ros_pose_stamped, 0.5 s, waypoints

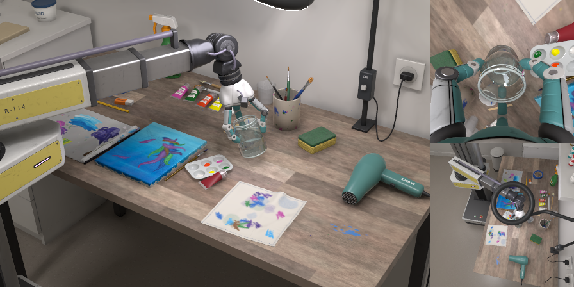R 405 606 95, 29 5 -96, -90 -34 -29, 68, tips 0 -43 146, 37 21 146, -35 20 146. Camera 1218 -640 982, -51 68 -53, 81 58 -3
pose: {position: {x: 0.4049, y: 0.6057, z: 0.0950}, orientation: {x: -0.812, y: 0.565, z: -0.104, w: 0.105}}
gripper: {position: 0.0682}
thumb: {thumb_x: 0.0000, thumb_y: -0.0430, thumb_z: 0.1462}
index: {index_x: 0.0365, index_y: 0.0214, index_z: 0.1464}
middle: {middle_x: -0.0354, middle_y: 0.0205, middle_z: 0.1464}

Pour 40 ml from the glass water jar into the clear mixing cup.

pose: {position: {x: 0.2925, y: 0.6392, z: 0.1166}, orientation: {x: -0.802, y: 0.539, z: -0.183, w: 0.180}}
gripper: {position: 0.0533}
thumb: {thumb_x: 0.0000, thumb_y: -0.0209, thumb_z: 0.1406}
index: {index_x: 0.0077, index_y: 0.0048, index_z: 0.1357}
middle: {middle_x: -0.0073, middle_y: 0.0041, middle_z: 0.1357}
